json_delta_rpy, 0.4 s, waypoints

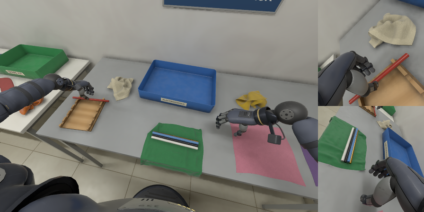R 442 -242 122, 0 0 -100, 38 92 0, 60, tips 15 9 124, 21 84 125, 4 84 125, -13 84 121, -28 87 109. L 573 525 62, 0 0 -100, -99 10 0, 23, tips 15 -28 124, 21 -66 125, 4 -66 125, -13 -66 122, -27 -68 109. Base. Head 10 52. Camera 124 13 641, 61 11 -79, 17 -98 0

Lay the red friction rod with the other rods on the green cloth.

{"right": {"position": {"x": 0.2, "y": 0.3, "z": 0.0}, "thumb": {"thumb_x": 0.0, "thumb_y": 0.1, "thumb_z": 0.0}, "index": {"index_x": 0.0, "index_y": 0.2, "index_z": 0.0}, "middle": {"middle_x": 0.0, "middle_y": 0.2, "middle_z": 0.0}, "ring": {"ring_x": 0.0, "ring_y": 0.2, "ring_z": 0.0}, "little": {"little_x": 0.1, "little_y": 0.2, "little_z": -0.3}}, "left": {"position": {"x": 0.6, "y": -0.5, "z": -10.2}, "grip": 0.25, "thumb": {"thumb_x": 0.1, "thumb_y": 0.2, "thumb_z": 0.0}, "index": {"index_x": 0.0, "index_y": -2.0, "index_z": 0.0}, "middle": {"middle_x": 0.0, "middle_y": 0.8, "middle_z": 0.0}, "ring": {"ring_x": 0.0, "ring_y": -0.1, "ring_z": 0.0}, "little": {"little_x": 0.1, "little_y": 0.7, "little_z": 0.0}}, "base": {"forward": 0.1, "left": 0.0, "turn_left": 0.0}, "head": {"pan": 0.1, "tilt": 0.0}}
